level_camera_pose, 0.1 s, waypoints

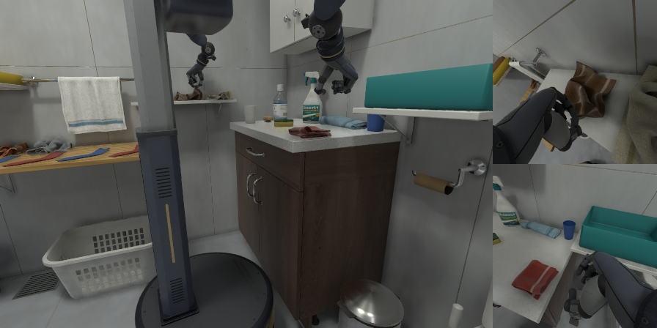R 244 -2 749, -16 87 47, 94 0 33, 16, tips 17 25 107, 17 68 108, 7 44 74, -10 40 66, -22 39 59. L -287 -67 1472, 4 100 -2, 95 -4 -31, 0, tips 19 -41 106, 19 -54 107, 7 -45 63, -10 -43 56, -22 -42 51. Base. Camera 1000, -1 26 97, 100 3 0
R561499437484587547594500533016t500500500i500500500m500500500r500500500l500500500 L428483618504600498595496469000t500500500i500500500m500500500r500500500l500500500 B500500500

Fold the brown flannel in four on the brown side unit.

R561499437483587546594500533017t500500499m500500499r500501500 L427475619512599494589487457001t500491495i501508496m500500501r499501500
